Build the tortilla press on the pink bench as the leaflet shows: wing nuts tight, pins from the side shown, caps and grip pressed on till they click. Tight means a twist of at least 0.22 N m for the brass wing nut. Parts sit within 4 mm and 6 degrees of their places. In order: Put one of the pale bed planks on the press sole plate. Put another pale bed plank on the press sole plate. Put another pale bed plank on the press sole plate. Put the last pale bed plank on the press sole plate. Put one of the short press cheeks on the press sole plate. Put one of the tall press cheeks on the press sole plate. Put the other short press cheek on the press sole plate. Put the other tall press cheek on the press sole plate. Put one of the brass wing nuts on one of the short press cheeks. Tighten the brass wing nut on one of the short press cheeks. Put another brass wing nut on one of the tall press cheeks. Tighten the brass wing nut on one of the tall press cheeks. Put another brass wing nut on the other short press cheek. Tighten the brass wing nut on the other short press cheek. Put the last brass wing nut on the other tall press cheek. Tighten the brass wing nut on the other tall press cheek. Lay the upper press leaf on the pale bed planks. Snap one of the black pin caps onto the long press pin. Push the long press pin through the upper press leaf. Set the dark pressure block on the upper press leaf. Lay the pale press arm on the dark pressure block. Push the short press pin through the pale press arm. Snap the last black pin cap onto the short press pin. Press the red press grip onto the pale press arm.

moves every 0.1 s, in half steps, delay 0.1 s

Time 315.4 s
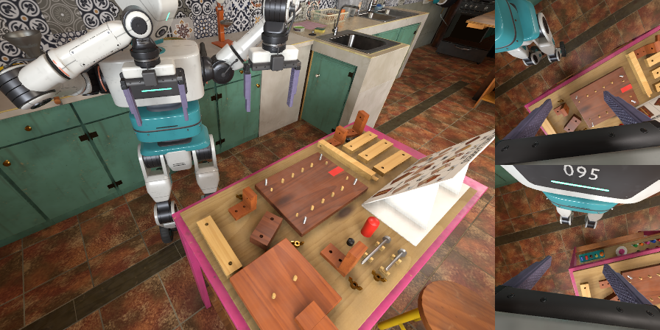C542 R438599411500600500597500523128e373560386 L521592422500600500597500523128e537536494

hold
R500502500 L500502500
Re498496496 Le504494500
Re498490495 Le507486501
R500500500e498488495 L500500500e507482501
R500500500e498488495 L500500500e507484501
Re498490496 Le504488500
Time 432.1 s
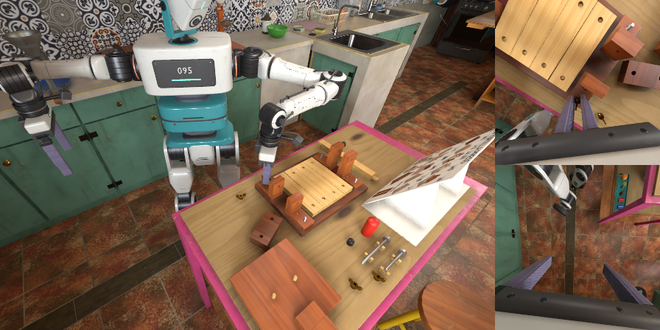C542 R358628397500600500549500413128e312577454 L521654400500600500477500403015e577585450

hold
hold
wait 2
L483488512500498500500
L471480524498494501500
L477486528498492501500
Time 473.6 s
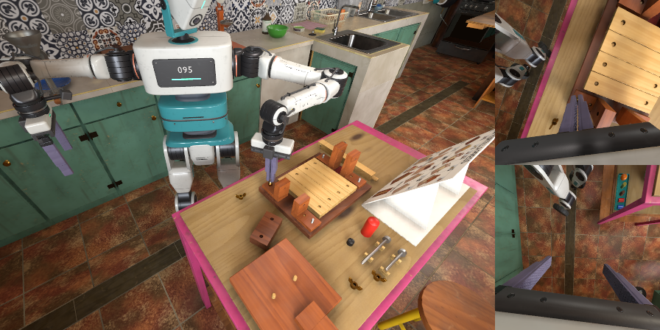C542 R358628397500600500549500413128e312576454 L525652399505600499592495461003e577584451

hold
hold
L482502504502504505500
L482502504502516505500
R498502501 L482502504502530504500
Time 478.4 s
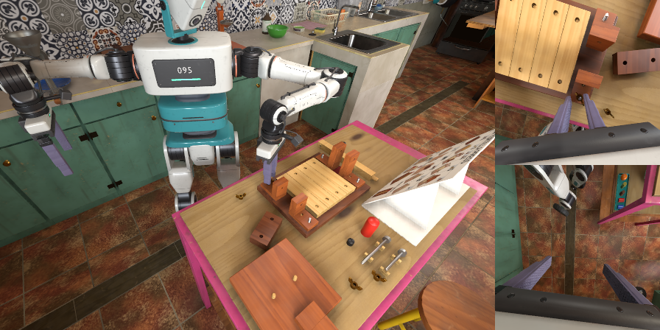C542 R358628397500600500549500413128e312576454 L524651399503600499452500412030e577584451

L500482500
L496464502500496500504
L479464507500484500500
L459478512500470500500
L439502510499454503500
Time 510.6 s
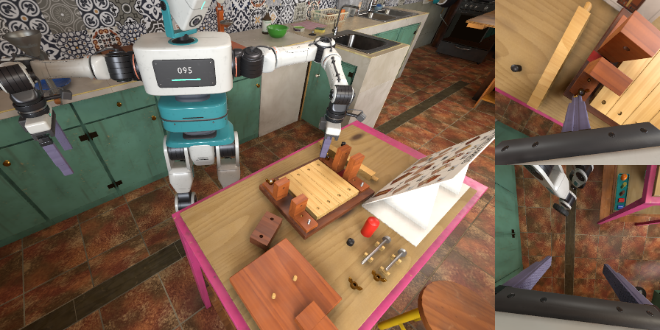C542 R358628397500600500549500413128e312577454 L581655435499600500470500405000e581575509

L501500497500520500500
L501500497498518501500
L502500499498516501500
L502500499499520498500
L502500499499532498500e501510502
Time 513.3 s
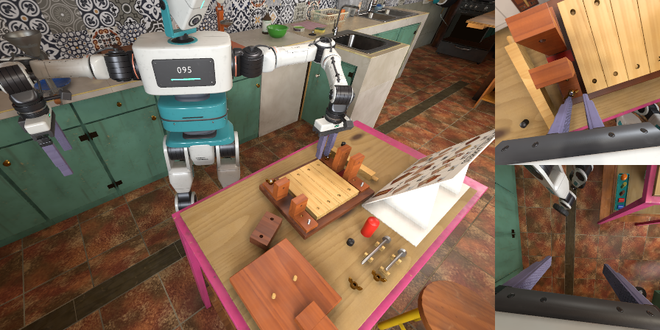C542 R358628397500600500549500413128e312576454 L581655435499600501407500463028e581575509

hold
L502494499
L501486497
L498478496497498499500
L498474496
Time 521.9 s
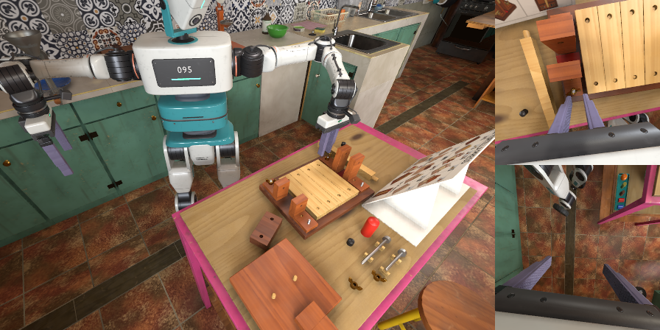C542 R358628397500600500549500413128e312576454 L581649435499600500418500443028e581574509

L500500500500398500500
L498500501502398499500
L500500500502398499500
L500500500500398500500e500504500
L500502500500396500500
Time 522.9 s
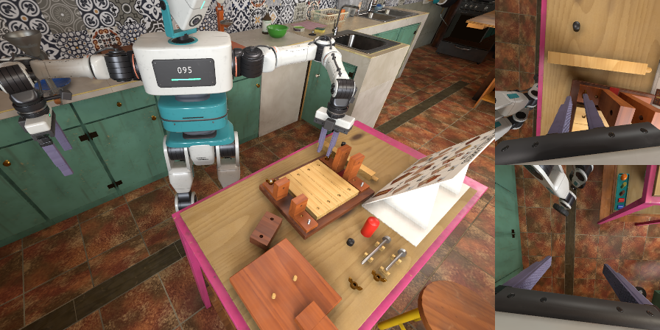C542 R358628397500600500549500413128e312576454 L581650435500600500583500445028e581574509

L500500500502398499500
L500500500502398499500
L500500500500404500500e500504500
L501506502500440500500
L500510500
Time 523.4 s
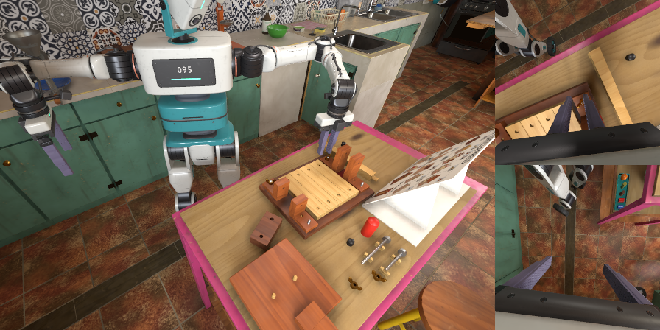C542 R358628397500600500549500413128e312576454 L581649435500600500593500537028e581574509

L500516500
L500518500
L500516500
L500514500
hold
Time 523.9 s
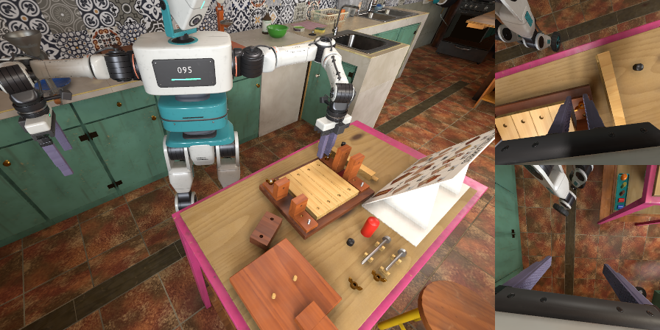C542 R358628397500600500549500413128e312576454 L581654435500600500589500545028e582574509

L498504501
hold
L500502500500500500472
hold
hold
hold
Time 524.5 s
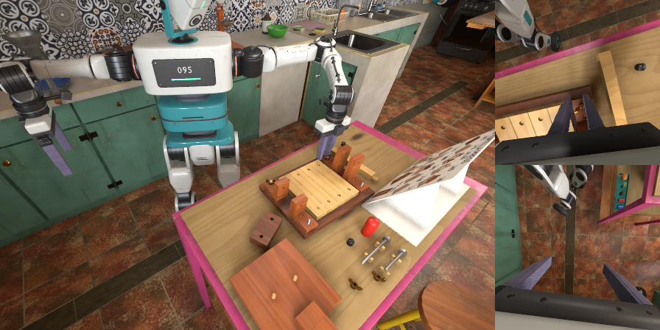C542 R358628397500600500549500413128e312576454 L581655435500600500589500545028e582574509

hold
hold
hold
hold
L499498498498514501500
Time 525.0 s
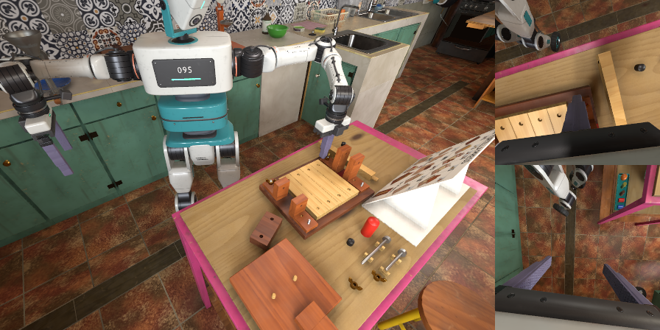C542 R358628397500600500549500413128e312576454 L581655435500600501589500545000e582574509

L499498498498528501500
L498498496500542500500
L498498496500552500500
L499500494498556501500
L499500492496556502500
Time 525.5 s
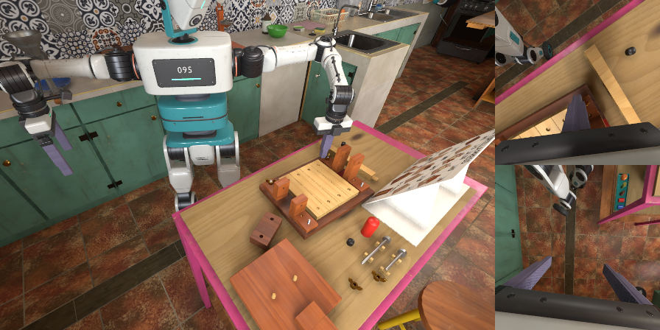C542 R358628397500600500549500413128e312576454 L581655436500600501599500513000e582574509

L499500492498556501500
L501500493497556499500
L502500495497556499500e500506504
L500500500498556501500
L500500500500554500500
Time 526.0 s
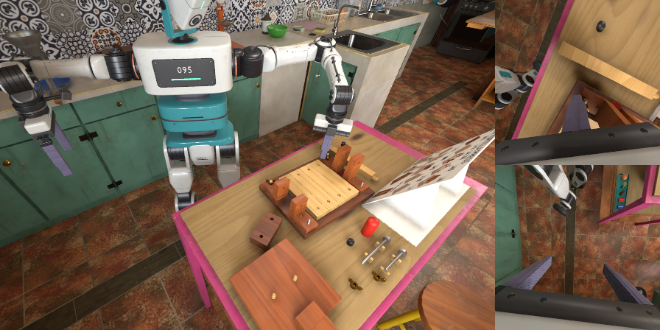C542 R358628397500600500549500413128e312576454 L581655434500600500592500461000e582574509

L501500502500554500500
L500500500500554500500
L500500500500554500500
L500500500500554500500
L500500500500554500500
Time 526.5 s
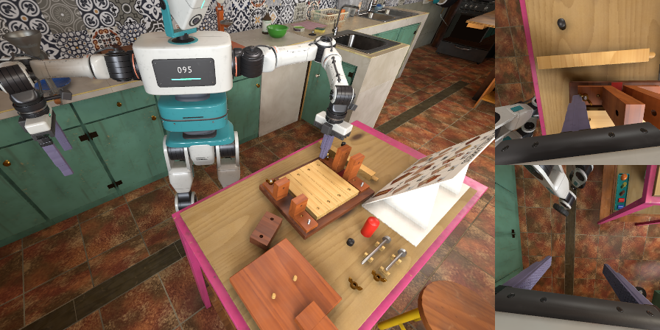C542 R358628397500600500549500413128e312576454 L581655435499600500560501420000e582574508

L500500500500554500500
L499500498498554501500e500506500
L498500496498554501500
L498500496498556501500
L498500495498556501500
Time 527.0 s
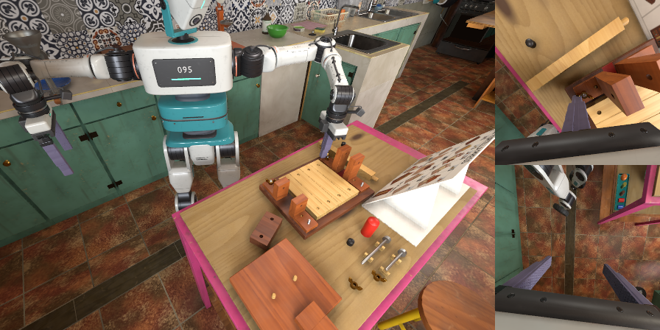C542 R358628397500600500549500413128e312576454 L582655436499600501513501401000e582574509

L497500493498556501500
L496500491497556499500
L497498488496556500500
L499500494498554501500
L502500499500554500500
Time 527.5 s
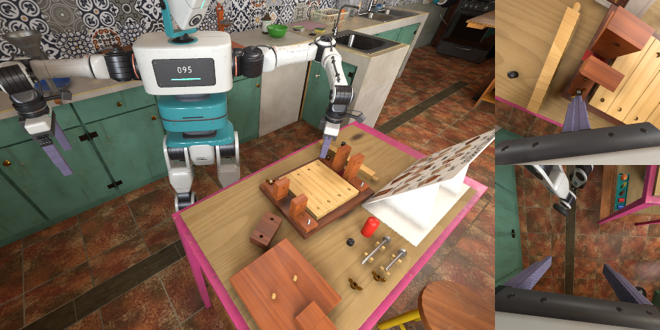C542 R358628397500600500549500413128e312576454 L581655435500600500461500408000e581574509

L502500499500554500500e501506502
L501500497498554501500
L502500499498554501500
L502500499500552500500
L501500497500532500500
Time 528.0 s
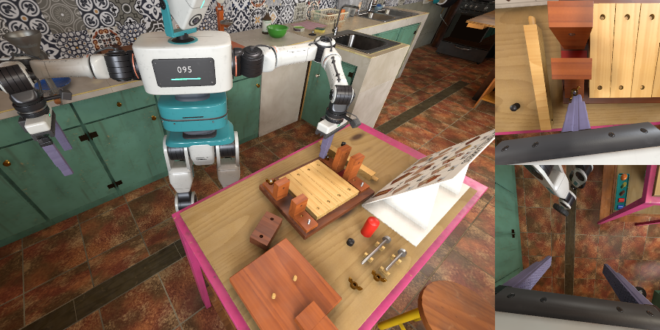C542 R358628397500600500549500413128e312576454 L581655435499600500420499440000e581574509

hold
hold
L500500500500500500528
hold
hold
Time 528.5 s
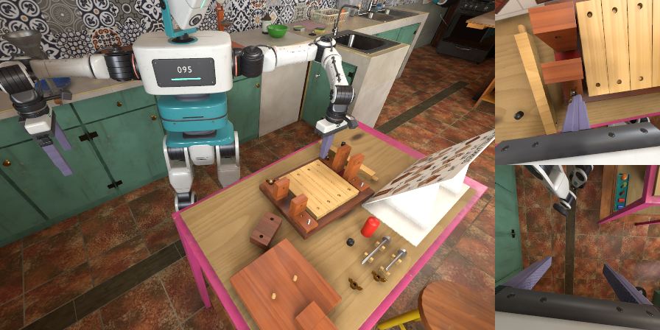C542 R358628397500600500549500413128e312576454 L581655435499600500415499448000e582574508

L507500501499498498500
hold
hold
hold
L500492500
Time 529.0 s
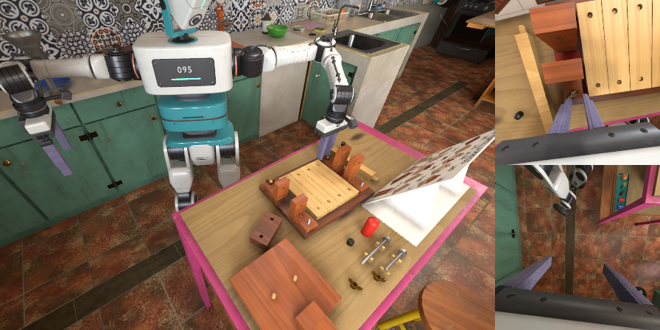C542 R358628397500600500549500413128e312576454 L581655435499600500415499447028e581574509

L500482500
L500476500
L500476500500494500500
L500486500500456500500
L500496500502418499500
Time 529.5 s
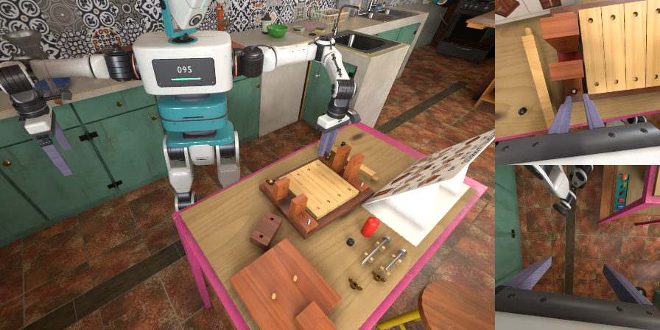C542 R358628397500600500549500413128e312576454 L581650435499600500419499442028e581574509

L500500500502400499500e501506502
L500500500500398500500
L500500500500398500500
L500500500500396500500
L498502501501396502500
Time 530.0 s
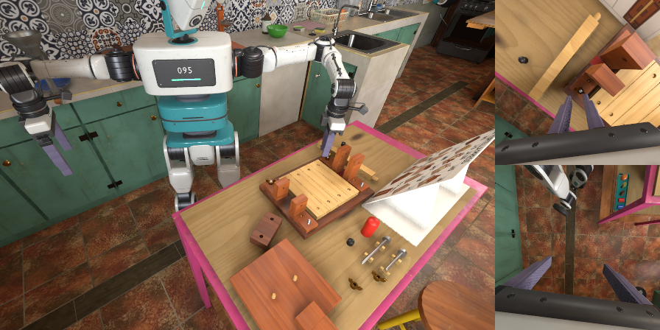C542 R358628397500600500549500413128e312577454 L581649435500600500500500400028e581574509

L500500500501398502500
L500500500502398499500e502508499
L500500500502398499500
L500500500500398500500
L500500500500396500500
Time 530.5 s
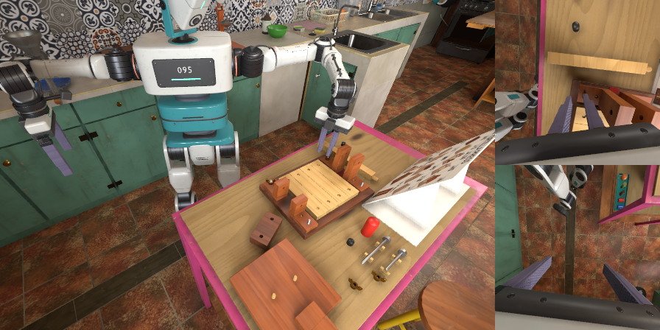C542 R358628397500600500549500413128e312576454 L581650435500600500583501444028e581575509

L500500500500396500500
L500500500500398500500
L500500500500398500500e500502500
L500500500501404502500
L500504500501440502500
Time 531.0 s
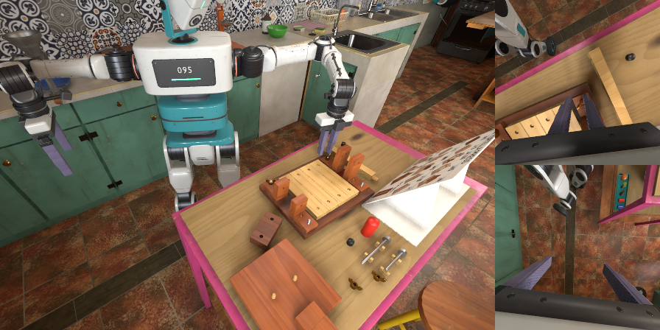C542 R358628397500600500549500413128e312576454 L581649435500600500593500537028e581574510

L500510500
L500516500
L500518500
L500516500
L500514500
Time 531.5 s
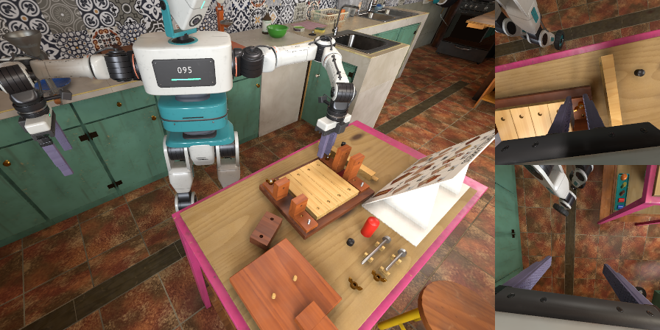C542 R358628397500600500549500413128e312576454 L581653435499600500585501553028e581574509

L500510500
hold
hold
L500500500500500500472
hold
hold
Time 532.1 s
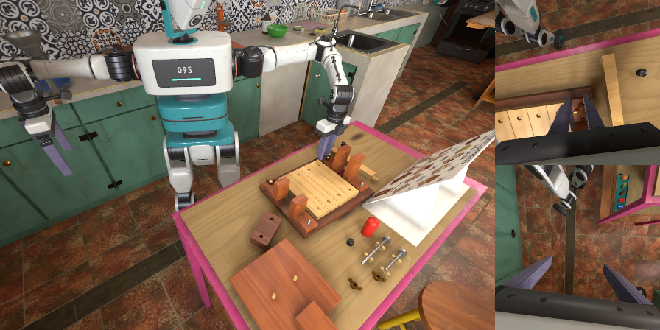C542 R358628397500600500549500413128e312576454 L581655435499600500585501553028e581574509

L497500497
hold
L499500498
hold
hold
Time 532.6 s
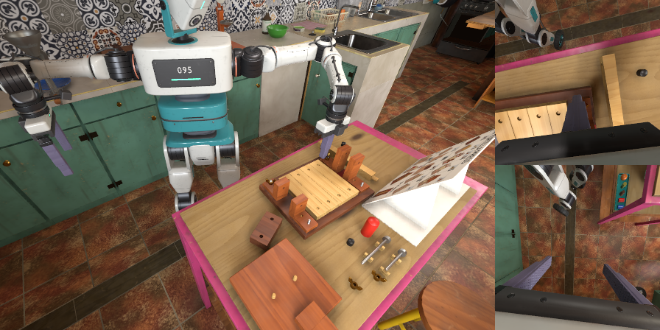C542 R358628397500600500549500413128e312576454 L581655435499600500585501553000e581574509

L500500500500514500500
L500500500500528500500
L500500500500540500500
L499500498499550498500
L498500496497556499500e500508500
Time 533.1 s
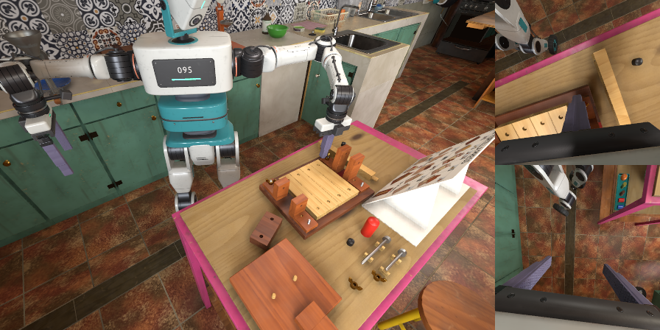C542 R358628397500600500549500413128e312576454 L581655435499600501595500532000e581573509

L497500493498556501500
L499500492498556501500
L499500492498556501500
L499500492498556501500
L498500490496556502500
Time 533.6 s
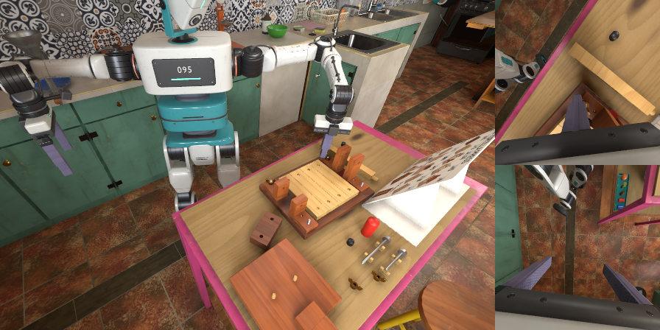C542 R358628397500600500549500413128e312576454 L581655436500600501598501480000e581574509

L500500496498556501500
L503500497497556499500
L504500494497556499500
L503500492498556501500
L503500492498556501500
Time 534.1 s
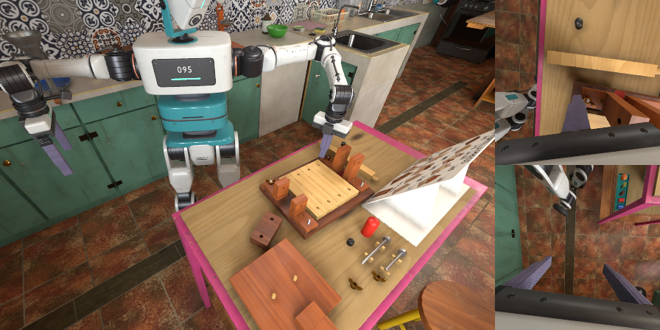C542 R358628397500600500549500413128e312576454 L581655436499600500575501433000e581573509

L501502497500556500500e501506502
L502500499499554498500
L502500499499554498500
L500500500500554500500
L499500498498556501500
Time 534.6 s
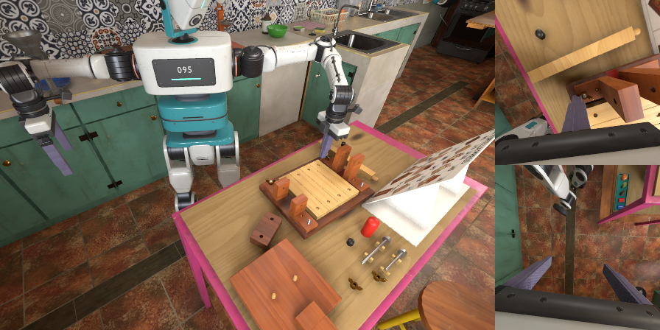C542 R358628397500600500549500413128e312576454 L581655435500600501531501405000e582574508

L498500496498556501500
L498500495498554501500
L496500491498554501500
L495500489498556501500
L497500488496556502500e501506497
